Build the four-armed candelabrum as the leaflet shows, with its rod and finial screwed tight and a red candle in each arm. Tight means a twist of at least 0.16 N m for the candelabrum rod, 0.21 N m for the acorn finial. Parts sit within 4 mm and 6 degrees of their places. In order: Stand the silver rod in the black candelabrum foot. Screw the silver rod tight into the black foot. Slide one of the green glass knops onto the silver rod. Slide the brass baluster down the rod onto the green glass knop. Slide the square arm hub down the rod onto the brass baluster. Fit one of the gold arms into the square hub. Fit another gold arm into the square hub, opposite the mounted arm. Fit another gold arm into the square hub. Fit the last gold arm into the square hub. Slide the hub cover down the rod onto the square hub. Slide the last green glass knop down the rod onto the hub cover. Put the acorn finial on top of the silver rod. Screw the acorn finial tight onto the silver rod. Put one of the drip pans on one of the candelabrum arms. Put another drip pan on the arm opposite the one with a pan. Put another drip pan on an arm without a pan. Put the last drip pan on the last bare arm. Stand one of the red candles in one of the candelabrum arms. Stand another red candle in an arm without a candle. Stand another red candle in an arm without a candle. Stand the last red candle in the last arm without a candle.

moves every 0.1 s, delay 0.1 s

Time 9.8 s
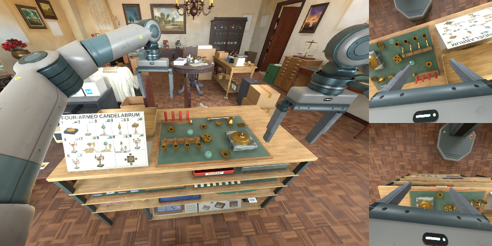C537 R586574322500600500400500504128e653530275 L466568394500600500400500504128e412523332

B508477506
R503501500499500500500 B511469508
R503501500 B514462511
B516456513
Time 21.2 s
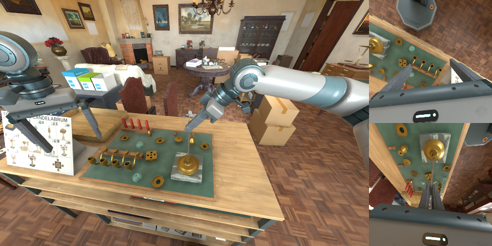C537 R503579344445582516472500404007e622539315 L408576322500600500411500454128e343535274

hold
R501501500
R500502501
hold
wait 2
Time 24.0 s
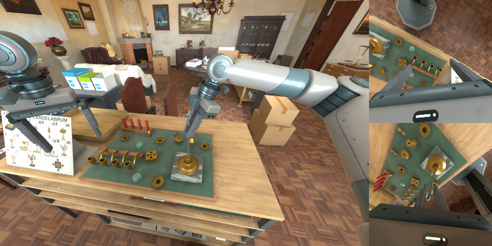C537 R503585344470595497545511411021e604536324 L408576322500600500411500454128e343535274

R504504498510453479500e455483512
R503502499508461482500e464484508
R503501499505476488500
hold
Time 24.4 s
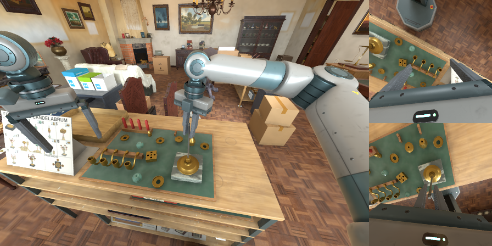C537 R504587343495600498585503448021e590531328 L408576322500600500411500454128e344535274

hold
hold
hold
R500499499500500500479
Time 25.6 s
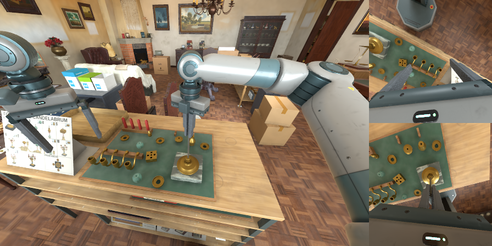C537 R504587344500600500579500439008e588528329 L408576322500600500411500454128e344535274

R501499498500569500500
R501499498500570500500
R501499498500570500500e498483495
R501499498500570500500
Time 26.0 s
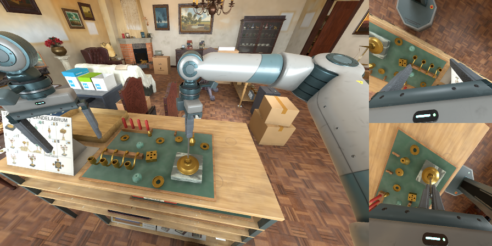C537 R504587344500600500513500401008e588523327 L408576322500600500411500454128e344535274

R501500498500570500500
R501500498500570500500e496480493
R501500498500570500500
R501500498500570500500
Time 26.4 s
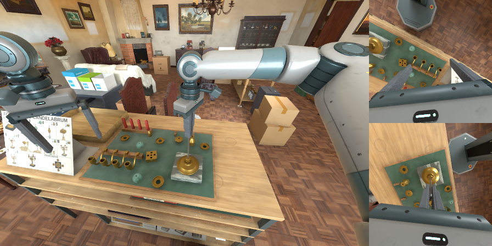C537 R504588344500600500438500421008e588518325 L408577322500600500411500454128e344535274

R501500498500570500500
R501500498500570500500e494480492
R501500498500570500500
R501500497500570500500
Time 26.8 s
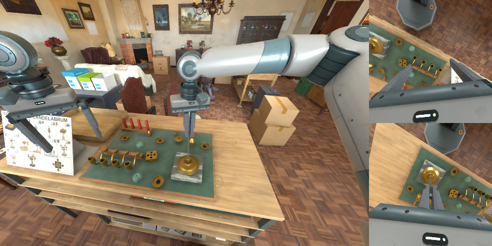C537 R505587344500600500401500490008e587511322 L408576322500600500411500454128e344535274

R501500497500570500500e491478491
R501500497500570500500
R501500497500570500500e488475489
R501500498500566500500
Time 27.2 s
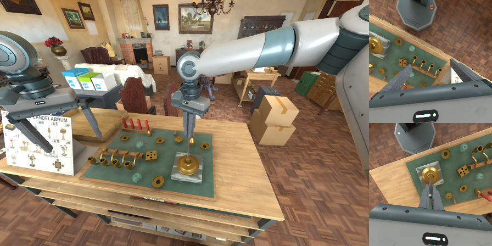C537 R505588344500600500424500565008e584503319 L408576322500600500411500454128e344535274

R501500498500548500500
hold
hold
hold
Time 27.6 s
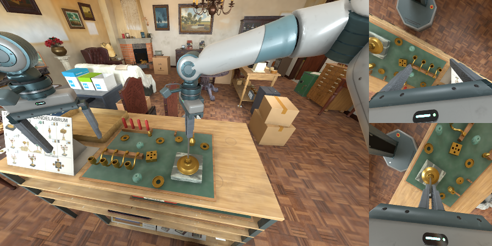C537 R505588344500600500474500597008e582497316 L408577322500600500411500454128e344535274

hold
hold
R500499498500500500514
R500499498500500500512
hold
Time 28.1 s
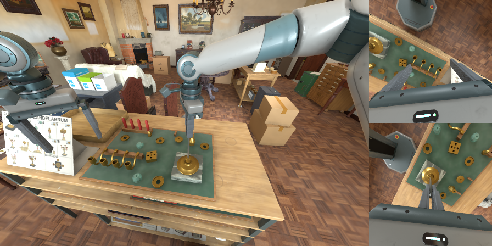C537 R505588344500600500476500597017e582497316 L408577322500600500411500454128e344535274

R501499499
R501499499500487500500
R502499499500465500500e503513507
R502499499500444500500
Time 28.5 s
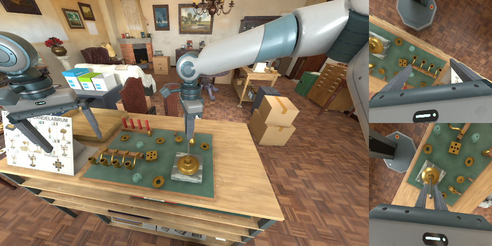C537 R505588344500600500474500596020e582497316 L408577322500600500411500454128e344535274

R502500499500432500500
R501500499500428500500e507527514
R501500499500428500500
R501499499500428500500
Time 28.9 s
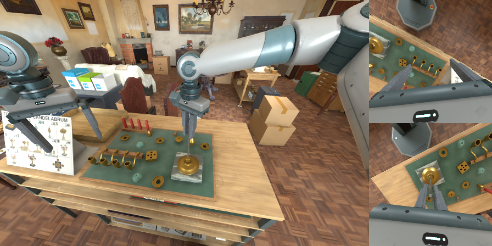C537 R505588344500600500418500558020e585504319 L408576322500600500411500454128e344535274

R501499499500427500500e504524511
R501499498500427500500
R501500499500427500500
R501500498500427500500e501522509
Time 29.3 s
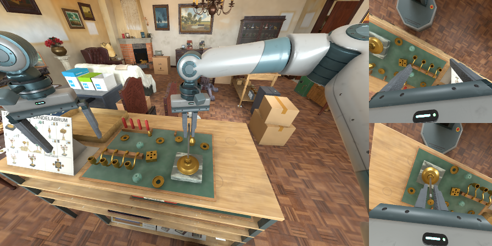C537 R505588344500600500401500489020e587512323 L408576322500600500411500454128e344535274

R501500499500427500500
R501499499500427500500
R501499499500427500500e500519507
R501499499500427500500
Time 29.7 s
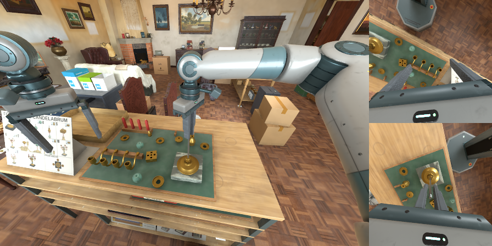C537 R505588344500600500451500413020e588519326 L408576322500600500411500454128e344535274

R501499499500427500500
R501499499500427500500
R501500498500427500500e499518506
R501500499500428500500
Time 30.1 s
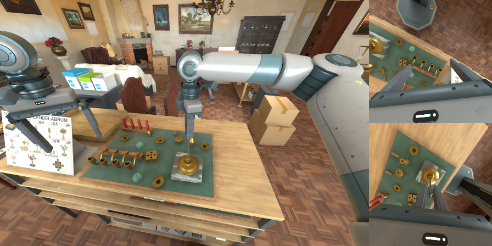C537 R505587344500600499532499405020e588525328 L408576322500600500411500454128e344535274

R501499498500427500500
R501499499500427500500e499515504
R501499499500427501500
R501499499500427501500
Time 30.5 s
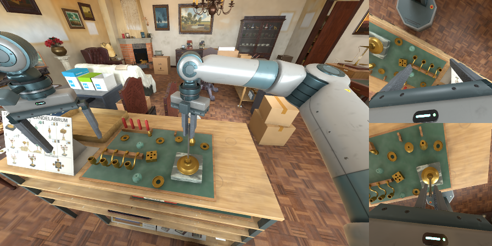C537 R505588343501600500587499450020e587531329 L408577322500600500411500454128e344535274

R501500498500427500500
R501500499500427500500e496515504
R501500499500427500500
R501499499500439500500
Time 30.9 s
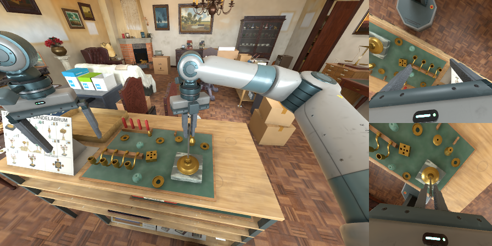C537 R505588343500600500591500541020e587536331 L408576322500600500411500454128e344535274

R501499498500458500500
R501499499500478500500
R501499499
hold
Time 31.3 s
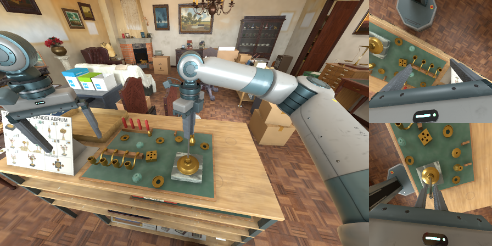C537 R505588343500600500555500584020e586539331 L408576322500600500411500454128e344535274

hold
R501499499500500500481
hold
hold
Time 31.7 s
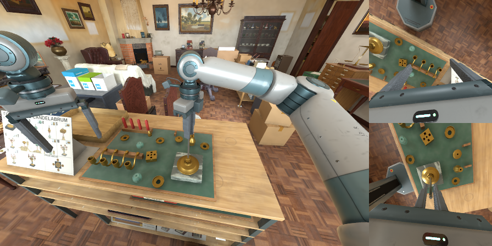C537 R505588344501600500553500585008e586539331 L408576322500600500411500454128e344535274

hold
R501499498500512500500e501495499
R501499498500534500500
R501499498501554500500
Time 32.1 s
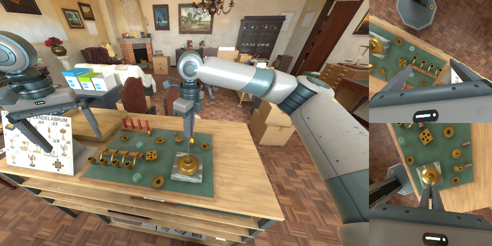C537 R505588344501600500558500581008e586538331 L408576322500600500411500454128e344535274

R501499498501565500500
R501499498501569500500e502488497
R501499498501570500500
R501499498501571500500
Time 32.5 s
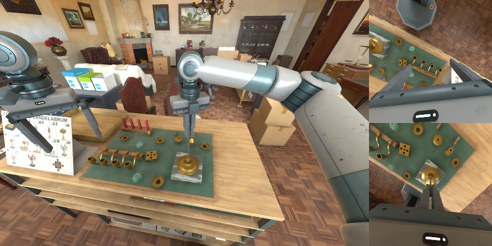C537 R505588344500600500597500522008e587535330 L408576322500600500411500454128e344535274

R501499498501571500500e499486497
R501499498501571500500
R501499498501570499500e499483496
R501499498500570499500
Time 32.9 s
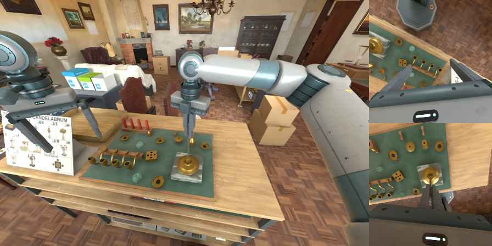C537 R505588344500600500583500445008e588531329 L408576322500600500411500454128e344535274

R501499498500570499500e497483496
R501499498500571499500
R501499498500571499500
R501499498500571499500e497482495
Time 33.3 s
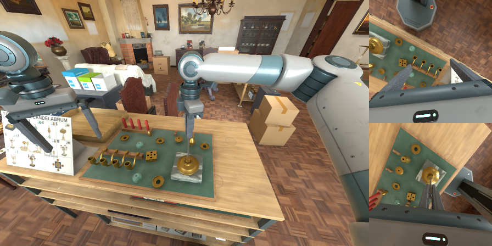C537 R504588344499600500518500402008e588525327 L408576322500600500411500454128e343535274

R501499498500570499500
R501499498500570499500e495479494
R501499498500570499500
R501499498500571499500
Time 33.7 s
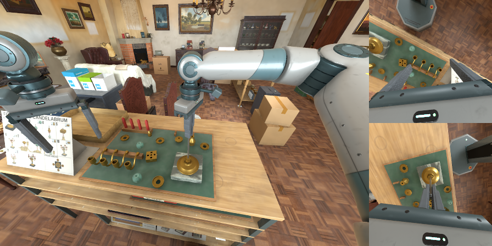C537 R504588344500600500441500419008e588519326 L408576322500600500411500454128e343535274

R501499498499571499500e494480493
R501499498499571500500
R501499498499571500500
R501500498499570500500e492479492
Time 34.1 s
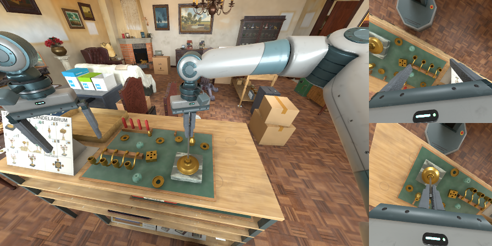C537 R505588344500600501401500487008e587512323 L408576322500600500411500454128e344535274

R501500498499570500500
R501500498500570500500
R501500498500571500500e490478490
R501500498500571500500
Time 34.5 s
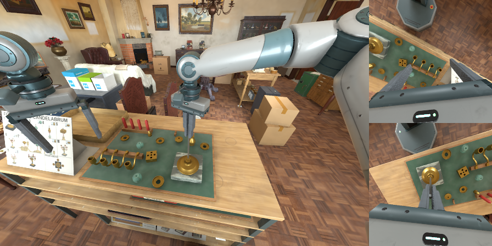C537 R505588344500600500422500562008e585505320 L408576322500600500411500454128e344535274

R501500498500571500500
R501500498500559500500e489481490
R501499498500537500500
hold
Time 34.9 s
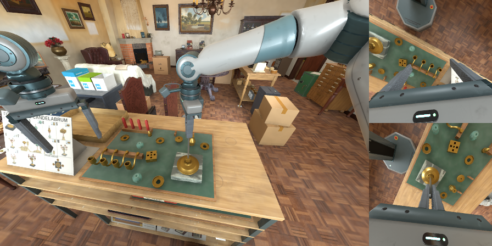C537 R505588344500600500485500599008e582497316 L408576322500600500411500454128e344535274

hold
hold
hold
R501499498500500500514
R501499498500500500511
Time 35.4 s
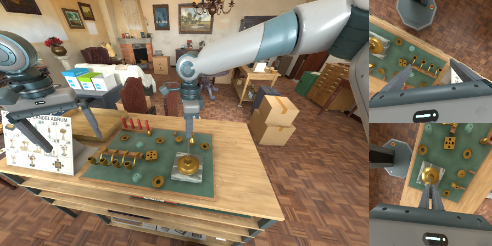C537 R505588344500600500494500600008e581495315 L408576322500600500411500454128e344535274

hold
hold
R501500499500496500500
R501500499500476500500
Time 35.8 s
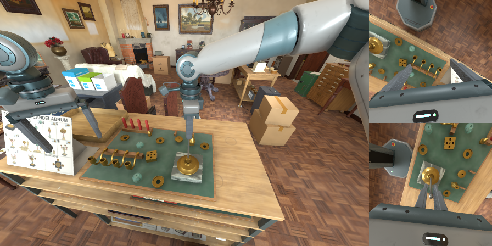C537 R505588344500600500494500600019e581495315 L408576322500600500411500454128e344535274

R501499499500454500500e507518511
R502499499500437500500
R502499500500430500500
R501500499500428500500e508527513
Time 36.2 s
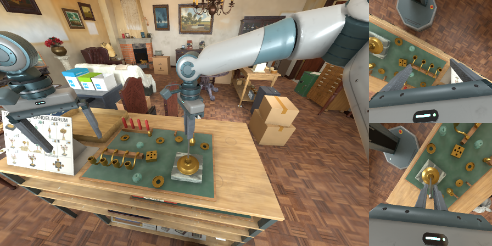C537 R505588344500600500455500589019e583500317 L409576322500600500411500454128e344535274

R501500499500427500500
R501499499500427500500
R501499499500427500500e504524511
R501499499500427500500
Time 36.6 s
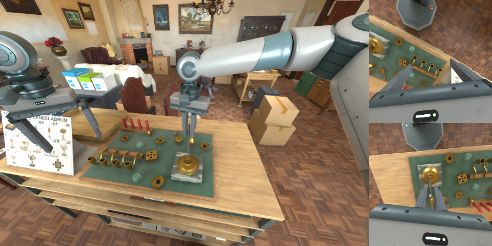C537 R505588344500600500404500527019e586508321 L408576322500600500411500454128e344535274

R501500499500427500500
R501500498500427500500e501522509
R501499499500427500500
R501499499500428500500
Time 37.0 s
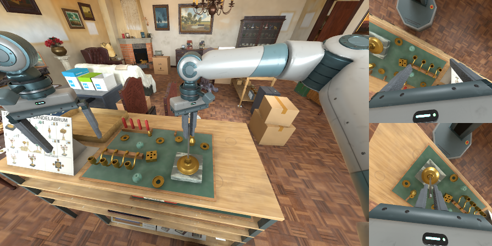C537 R505588344500600500415500447019e588516325 L408576322500600500411500454128e344535274

R501499499500428500500e500519507
R501499499500427500500
R501499499500427500500
R501500498500427500500e498518506
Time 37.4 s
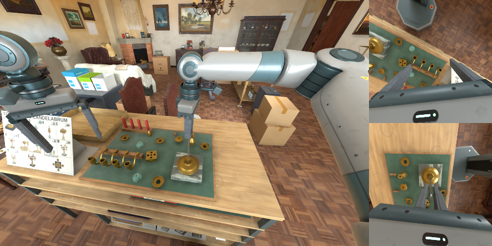C537 R504588344500600500482500402019e588522327 L408576322500600500411500454128e344535274

R501500498500427500500
R501499499501427500500
R501499499501427500500
R501499499500427500500e498516505
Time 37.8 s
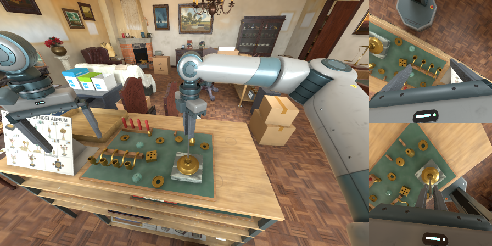C537 R505588343500600500561500421019e588528328 L408576322500600500411500454128e344535274

R501500499500427500500
R501499499500427500500
R501500498500427500500e497515504
R501499499500427500500
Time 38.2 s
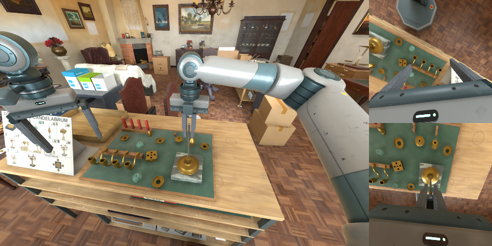C537 R505588344500600500600500493019e587534330 L408577322500600500411500454128e344535274

R501500498500429500500
R501499499500439500500e499510502
R501499499500451500500
R501499499500470500500
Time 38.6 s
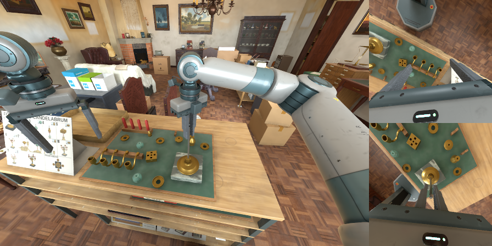C537 R505588343500600500580500560019e587538331 L408577322500600500411500454128e344535274

R501499499500485500500
hold
R501499499500499500481
hold
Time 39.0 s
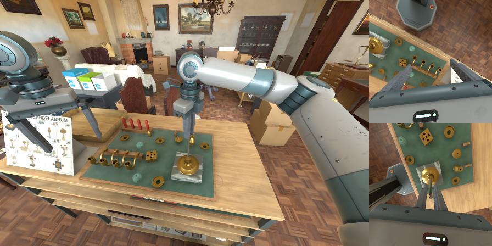C537 R505588344500600500554500584019e586538331 L408576322500600500411500454128e344535274

R501499498
hold
R501499498500504500500
R501499498500522500500e503483496
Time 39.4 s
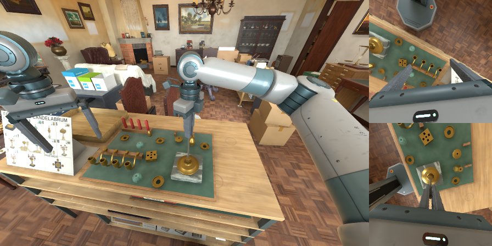C537 R505588344500600500554500584008e586538331 L408576322500600500411500454128e344535274

R501499498500544500500e504475494
R501499498500561500500
R501499498500568500500
R501499498500570500500e500484496
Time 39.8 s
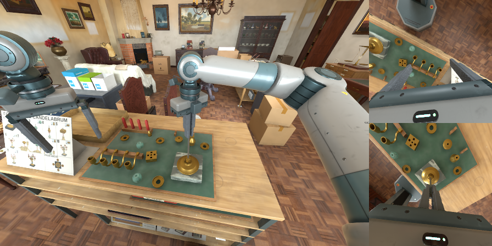C537 R505588344500600500587500549008e587532330 L408576322500600500411500454128e344535274

R501499498501570500500
R501499498500570500500
R501499498500570500500e499485496
R501499498500570500500
